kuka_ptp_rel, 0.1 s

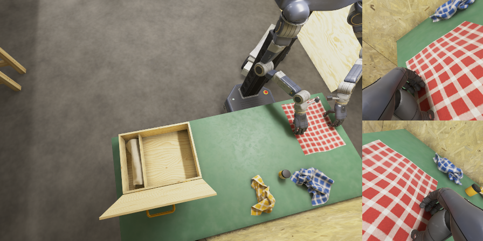R joints 21 9 -39 89 -3 -58 22, 505 -104 866, 2 8 -100, 100 1 2, 50, tips 15 15 124, 21 79 126, 4 79 125, -13 79 122, -28 81 109. L joints 48 47 -104 89 13 -54 67, 507 115 866, 2 -9 -100, -100 -1 -2, 52, tips 14 -13 124, 21 -80 125, 4 -80 125, -13 -81 122, -27 -83 109. Torso joints 695. Base. Camera 774 -943 2060, -38 9 -92, 23 97 0

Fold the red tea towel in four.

R: PTP_REL {A1 -0.07, A2 0.09, A3 -0.02, A4 -0.09, A5 0.00, A6 0.00, A7 0.10}
R: GRIP(47.0)
R: SET_thumb({thumb_x -0.7, thumb_y 3.7, thumb_z -0.2})
R: SET_index({index_x 0.1, index_y -2.0, index_z 0.0})
R: SET_ring({ring_x 0.0, ring_y -3.1, ring_z 0.0})
R: SET_little({little_x 0.0, little_y -3.1, little_z 0.0})
L: GRIP(45.7)
L: SET_thumb({thumb_x 0.2, thumb_y -5.5, thumb_z -0.6})
L: SET_index({index_x 0.0, index_y 2.5, index_z 0.0})
L: SET_middle({middle_x 0.0, middle_y 1.1, middle_z 0.0})
L: SET_ring({ring_x 0.0, ring_y 2.9, ring_z 0.0})
L: SET_little({little_x 0.0, little_y 3.0, little_z 0.0})
